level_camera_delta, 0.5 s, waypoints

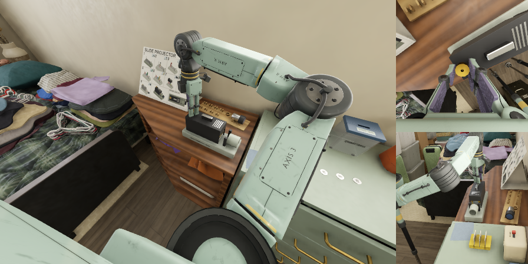R -28 355 476, 0 100 0, 48 0 -88, 27. Camera 1322, 0 72 69, 100 0 0

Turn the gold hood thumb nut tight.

R500500499500606501473
